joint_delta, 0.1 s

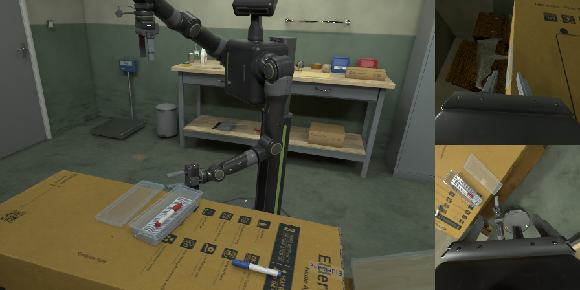R joints 119 -10 7 28 -115 36, 592 107 1242, 0 0 -100, 0 -100 0, 110. L joints -6 -4 82 -19 14 -76, 554 202 752, 100 -5 1, 1 0 -100, 41. Torso joints 688. Camera 891 1292 1388, -42 -82 -39, -90 44 2

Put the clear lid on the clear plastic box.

L504502484518510483500
